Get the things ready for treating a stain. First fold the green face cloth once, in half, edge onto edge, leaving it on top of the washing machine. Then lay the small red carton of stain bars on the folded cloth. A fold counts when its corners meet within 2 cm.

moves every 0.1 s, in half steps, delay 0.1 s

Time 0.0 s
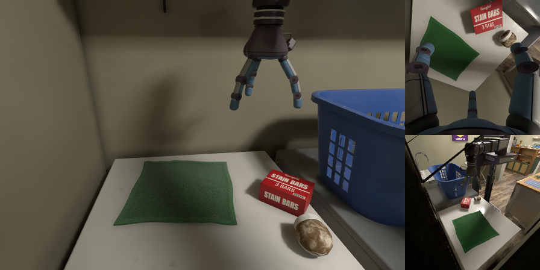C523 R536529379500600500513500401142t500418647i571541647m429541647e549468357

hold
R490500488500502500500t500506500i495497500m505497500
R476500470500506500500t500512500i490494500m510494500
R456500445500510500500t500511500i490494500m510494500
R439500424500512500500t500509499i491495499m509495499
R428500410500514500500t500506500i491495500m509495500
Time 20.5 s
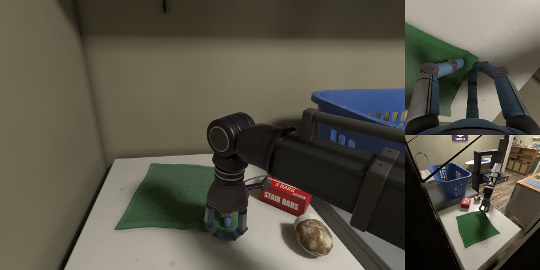C523 R517599348500600501477501403013t500473645i507504646m493504646e534538329

Ri496498500m504498500
Ri496498500m504498500
Ri495498500m505498500
hold
Ri494498499m506498499
Rt500510497i486494491m515494491
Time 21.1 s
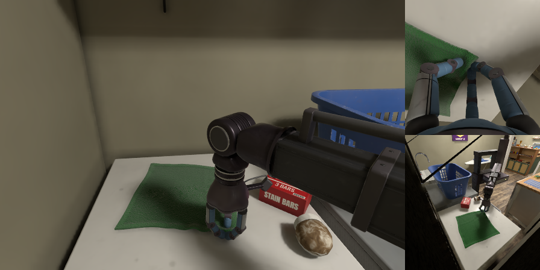C523 R517599347500600501477501403011t500471646i505501647m494501647e534538329

Rt500523490i472486476m529486476
Rt500531483i462480460m538481460
Rm538482461
Rt500523487
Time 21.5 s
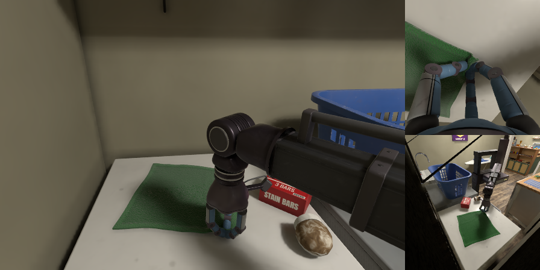C523 R517600348500600500477500403003t500481643i504498645m495497645e534538329

Rm538484462
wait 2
R499498501
R500486500e500486500
R500468500e500468500
R500448500e500452500
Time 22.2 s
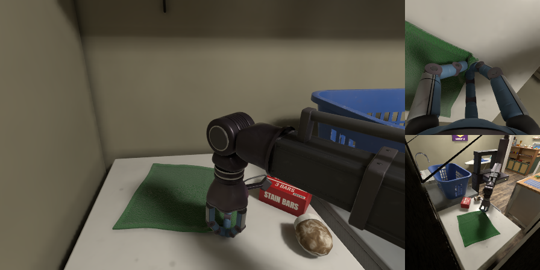C523 R517598348500600500477500403004t500481643i504498645m495497645e534537330

R500434500e500442500
R500430500e500438500
R500438500e500438500
R500452500e500452500
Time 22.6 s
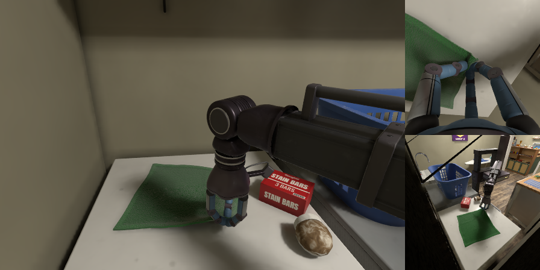C523 R517588348500600500477500403004t500481643i504498645m495497645e534527330

hold
hold
hold
hold
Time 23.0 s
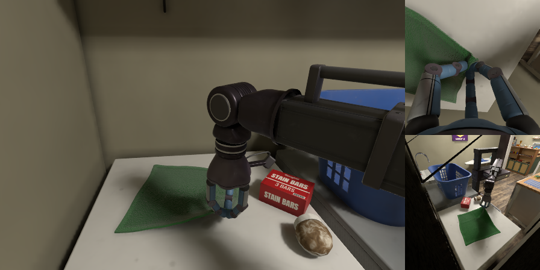C523 R517585348500600500477500403004t500481643i504498645m495497645e534524330

R504500523
R507500551
R513500583
R516500606
R518500618
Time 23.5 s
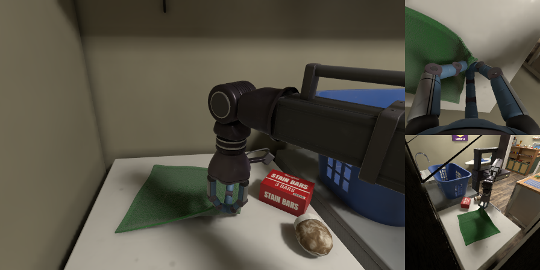C523 R518585355500600500477500403004t500481643i504498645m495497645e534524338

R520500622
R520500625
R520500625
R520500625
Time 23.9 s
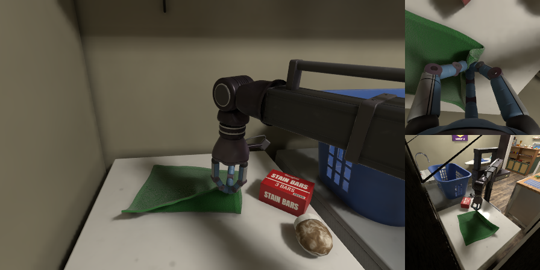C523 R521585374500600500477500403004t500481643i504498645m495497645e536524356

R520500622
R518500607
R514500584
R507500554
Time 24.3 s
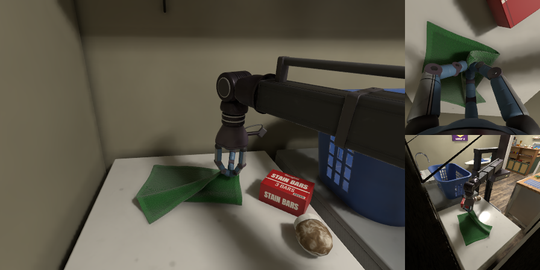C523 R524585392500600500477500403004t500481643i504498645m495497645e537524373

R504500528
hold
hold
hold
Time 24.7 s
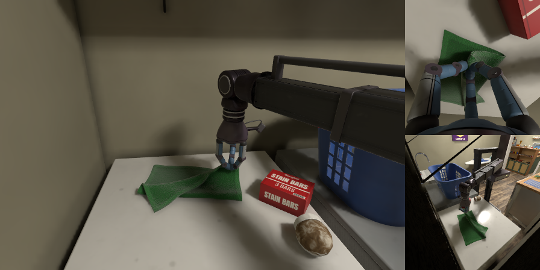C523 R524585397500600500477500403004t500481643i504498645m495497645e537524376

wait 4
R498500523
R497500541
R496500543
hold
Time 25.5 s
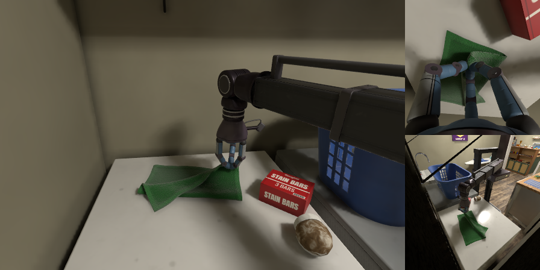C523 R524585401500600500477500403004t500481643i504498645m495497645e537524380

R498500511
hold
hold
hold
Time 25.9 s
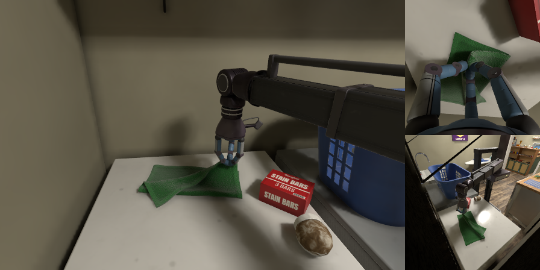C523 R524585403500600500477500403004t500481643i504498645m495497645e536524382

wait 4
R500502500
R500514500e500514500
R500530500e500532500
R500550500e500546500
R500560500e500556500
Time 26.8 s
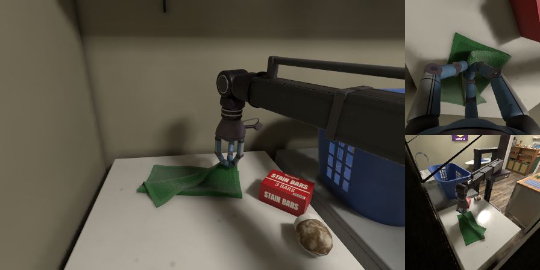C523 R524588403500600500477500403004t500481643i504498645m495497645e536527382

R500560500e500562500
R500550500e500550500
hold
hold
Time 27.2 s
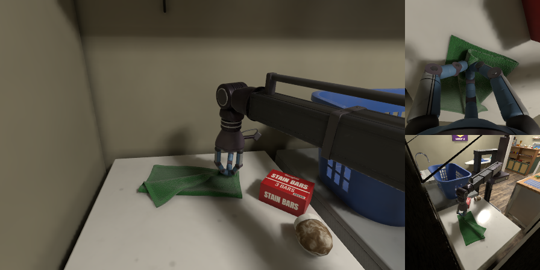C523 R524596403500600500477500403004t500481643i504498645m495497645e536535382

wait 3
Ri463483462m537483463
Rt500517491i472488474m528488474
Rt500504499i496501493m505501493
Rt500494504i516513501m484513501
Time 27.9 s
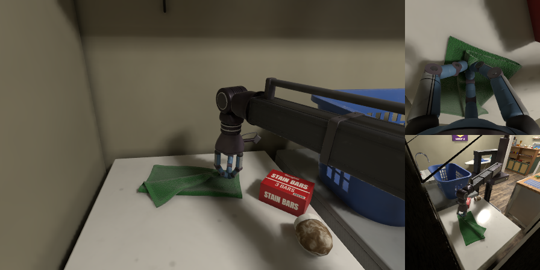C523 R524597403500600500477500403004t500481643i505500644m494499644e536536382

Rt500491504i520515502m481515502
Rt500490504i520515503m481515503
Rt500496501i510507501m491507501
Ri503502501m498502501
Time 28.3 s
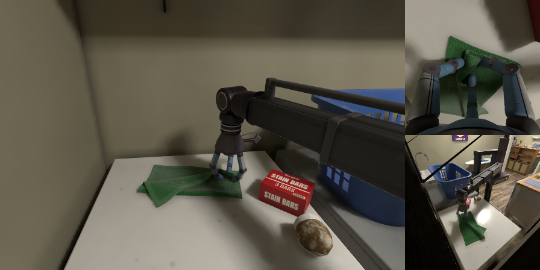C523 R524597403500600500477500403039t500473647i524514647m476513647e536536382

hold
Ri499499500m501500500
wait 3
R500498500
R500486500e500486500
R500470500e500470500
R500454500e500454500
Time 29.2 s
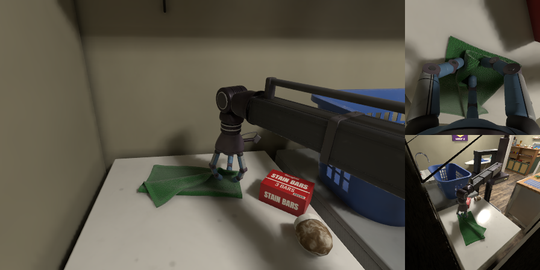C523 R524596403500600500477500403038t500473647i523514646m477513646e536534382

R500448500e500448500
R500456500e500456500
hold
hold
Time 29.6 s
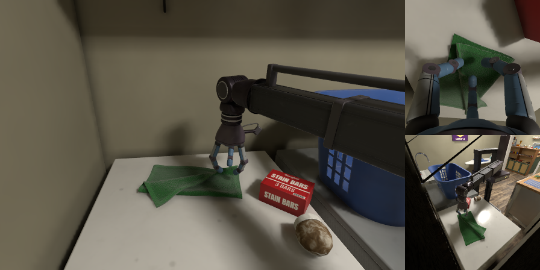C523 R524589403500600500477500403038t500473647i523514646m477513646e536527382

hold
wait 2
R488498492500508500500t500501500
R475498485500518500500
R457500473500532500500
